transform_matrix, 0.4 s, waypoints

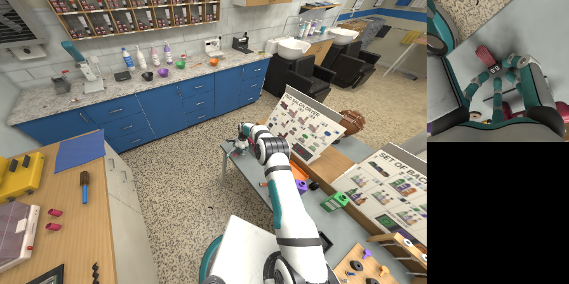R 679 314 22, -1 0 -100, 85 -53 0, 93, tips 0 -119 127, 25 -8 147, 14 18 147, -14 18 146, -25 -8 147. Base. Head 25 50. Camera 14 222 903, 58 27 -77, 42 -91 0
matrix: 0.533 0.846 -0.008 0.679 0.846 -0.533 -0.003 0.314 -0.007 -0.005 -1.000 0.022; gripper: 0.093; thumb: 0.000 -0.119 0.127; index: 0.025 -0.008 0.147; middle: 0.014 0.018 0.147; ring: -0.014 0.018 0.146; little: -0.025 -0.008 0.147
base: 0.000 0.000 0.000
head: 0.438 0.873

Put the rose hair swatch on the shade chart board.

matrix: 0.532 0.847 -0.005 0.679 0.847 -0.532 -0.002 0.314 -0.004 -0.004 -1.000 0.018; gripper: 0.094; index: 0.018 -0.006 0.147; middle: 0.014 0.018 0.146; little: -0.019 -0.006 0.147
